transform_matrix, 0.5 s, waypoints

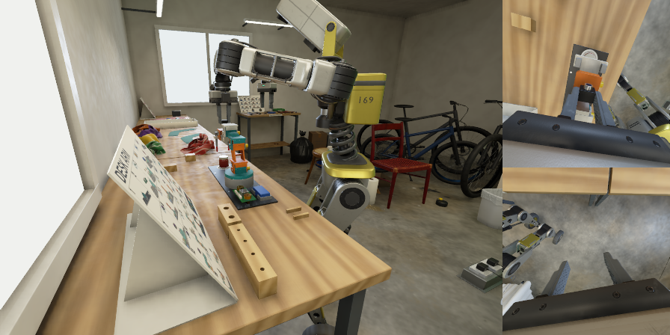R 330 -390 267, 0 0 -100, 74 -68 0, 64. L 459 -17 229, 0 0 -100, -83 -56 0, 27. Base. Camera 145 938 352, 19 -93 -32, -98 -20 -1
right matrix: 0.677 0.736 0.004 0.330 0.736 -0.677 0.001 -0.390 0.004 0.002 -1.000 0.267; gripper: 0.064
left matrix: 0.564 -0.825 0.005 0.459 -0.825 -0.564 -0.003 -0.017 0.005 -0.002 -1.000 0.229; gripper: 0.027
base: 0.000 0.000 0.000

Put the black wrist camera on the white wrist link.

left matrix: 0.565 -0.825 0.002 0.459 -0.825 -0.565 -0.002 -0.016 0.003 -0.001 -1.000 0.219; gripper: 0.000
